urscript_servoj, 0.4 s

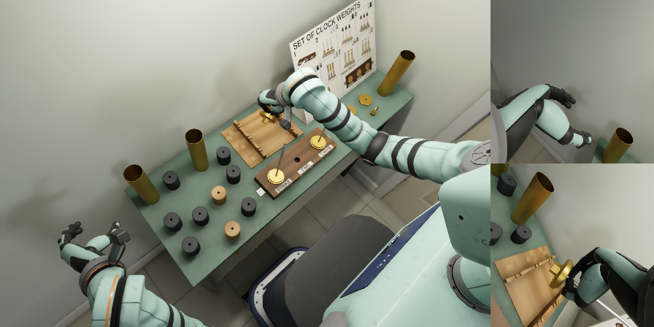R joints 38 17 -16 108 56 -129 59, 518 -162 198, -2 -21 -98, 97 21 -7, 0, tips 15 31 90, 16 43 92, 6 38 53. L joints 22 17 27 136 58 -121 106, 468 354 321, 63 -44 -64, -57 -82 0, 58, tips 13 -4 104, 20 -74 106, 6 -74 105. Torso joints 280. Base. Camera 186 235 866, 34 -31 -89, -65 -76 2
servoj([0.6711, 0.2949, -0.2747, 1.8902, 0.9830, -2.2571, 1.0214]) # right
rq_move(255) # right
set_thumb([0.015, 0.031, 0.090]) # right
set_index([0.016, 0.043, 0.092]) # right
set_middle([0.006, 0.038, 0.053]) # right
servoj([0.3892, 0.2898, 0.4777, 2.3711, 1.0168, -2.1156, 1.8420]) # left
rq_move(72) # left
set_thumb([0.013, -0.004, 0.104]) # left
set_index([0.020, -0.074, 0.106]) # left
set_middle([0.006, -0.074, 0.105]) # left
set_torso([0.280])
set_base([0.000, 0.000, 0.0000])

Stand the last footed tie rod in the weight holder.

servoj([0.5470, 0.4211, -0.4414, 2.1042, 0.8357, -2.2388, 0.9261]) # right
set_thumb([0.016, 0.045, 0.082]) # right
set_index([0.019, 0.030, 0.082]) # right
set_middle([0.006, 0.037, 0.053]) # right
servoj([0.3894, 0.2899, 0.4772, 2.3704, 1.0155, -2.1149, 1.8417]) # left
set_index([0.020, -0.075, 0.106]) # left
set_middle([0.006, -0.075, 0.105]) # left
set_base([0.000, 0.000, -0.0003])
